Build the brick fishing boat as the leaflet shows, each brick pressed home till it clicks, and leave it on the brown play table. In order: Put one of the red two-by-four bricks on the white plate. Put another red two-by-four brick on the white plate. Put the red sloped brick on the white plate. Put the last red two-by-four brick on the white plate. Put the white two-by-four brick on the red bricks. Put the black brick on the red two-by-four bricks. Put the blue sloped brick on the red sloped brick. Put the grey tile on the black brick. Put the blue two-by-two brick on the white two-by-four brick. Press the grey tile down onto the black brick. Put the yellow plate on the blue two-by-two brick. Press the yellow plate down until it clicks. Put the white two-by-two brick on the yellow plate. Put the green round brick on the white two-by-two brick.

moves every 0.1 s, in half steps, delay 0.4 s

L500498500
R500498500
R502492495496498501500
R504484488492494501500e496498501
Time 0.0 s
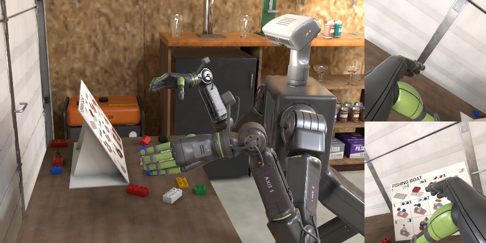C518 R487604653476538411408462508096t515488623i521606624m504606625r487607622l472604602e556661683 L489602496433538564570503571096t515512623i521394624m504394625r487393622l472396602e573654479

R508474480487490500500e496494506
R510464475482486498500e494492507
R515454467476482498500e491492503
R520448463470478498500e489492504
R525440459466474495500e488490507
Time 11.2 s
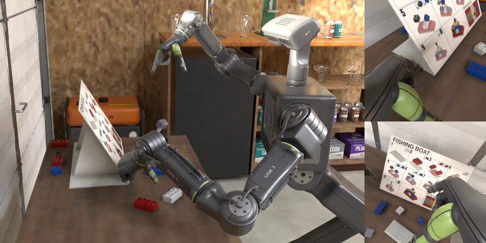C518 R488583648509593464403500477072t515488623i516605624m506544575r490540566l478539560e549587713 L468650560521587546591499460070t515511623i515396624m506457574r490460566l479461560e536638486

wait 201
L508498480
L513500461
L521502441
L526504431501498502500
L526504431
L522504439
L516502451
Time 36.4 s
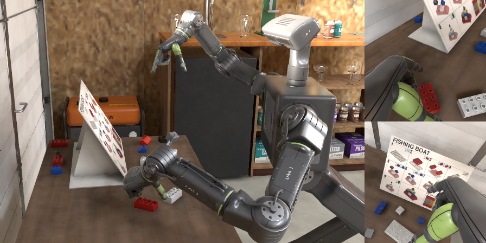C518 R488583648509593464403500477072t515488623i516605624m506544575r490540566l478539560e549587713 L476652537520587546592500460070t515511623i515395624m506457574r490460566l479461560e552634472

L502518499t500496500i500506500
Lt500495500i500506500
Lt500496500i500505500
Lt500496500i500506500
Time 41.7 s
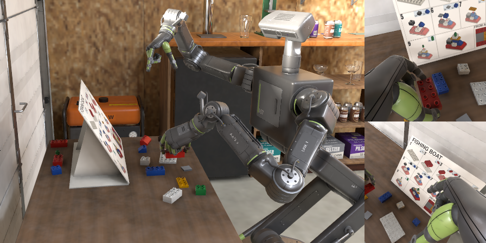C518 R480583660522593470420500441072t515488623i516605624m506544575r490540566l478539560e510587744 L497639590486587548596500529040t515493624i515420625m506455563r490458556l478459551e579638535

B484429570
B484427571
B484426572
B484426572
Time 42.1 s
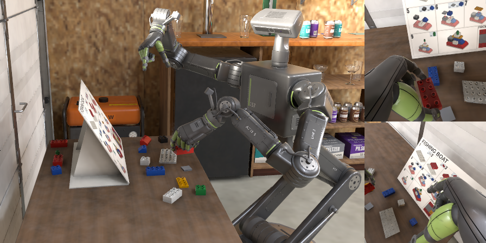C518 R473583665528593476435500424072t515488623i516605624m506544575r490540566l478539560e487587753 L505639601475587543587500549040t515493624i515420625m506455563r490458556l478459551e596638561

B484426572
B485426573
B485427572
B484428571
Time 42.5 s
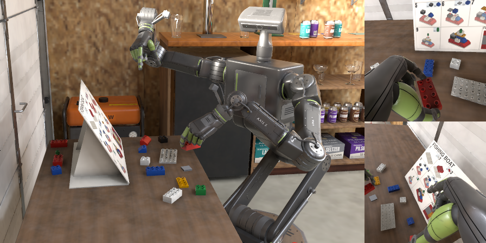C518 R467583669532593481450500413072t515488623i516605624m506544575r490540566l478539560e461587757 L510639612468587538576500565040t515493624i515420625m506455563r490458556l478459551e608638594

B484429570
B485429569
B485432566
B485434565
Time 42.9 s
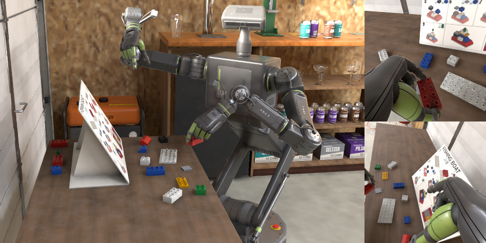C518 R459583671536593489470500405072t515488623i516605624m506544575r490540566l478539560e434587756 L513639624460587530560500580040t515493624i515420625m506455563r490458556l478459551e613638628

B486436563
B486439561
B486442558
B487444555
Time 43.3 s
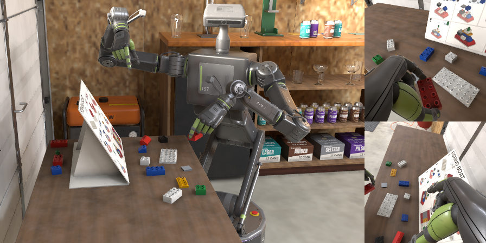C518 R450583671537593497492500400072t515488623i516605624m506544575r490540566l478539560e410587749 L514639638455587520541500591040t515493624i515420625m506455563r490458556l478459551e611638660

B488447552
B488451548
B489455545
B490459541
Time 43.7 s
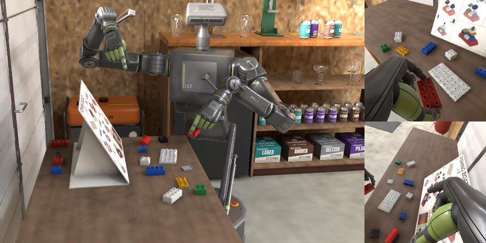C518 R445583670537593503508500400072t515488623i516605624m506544575r490540566l478539560e391587740 L513639647452587513526500596040t515493624i515420625m506455563r490458556l478459551e604638687

B491463537
B491467532
B492471528
B494476524
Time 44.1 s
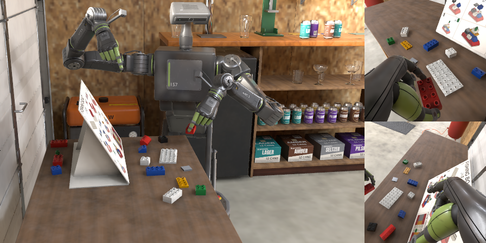C518 R440583668537593508521500402072t515488623i516605624m506544575r490540566l478539560e377587730 L510639655451587506513500599040t515493624i515420625m506455563r490458556l478459551e595638707

B495481519
B496485514
B497490510
B499495505
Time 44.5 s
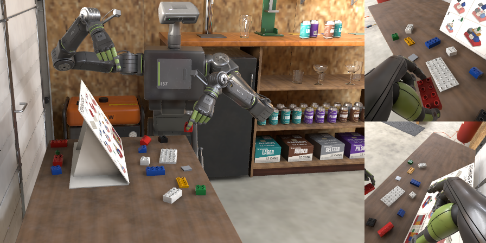C518 R437583667536593511530500405072t515488623i516605624m506544575r490540566l478539560e368587723 L508639660451587502504500600040t515493624i515420625m506455563r490458556l478459551e588638719

hold
hold
hold
hold
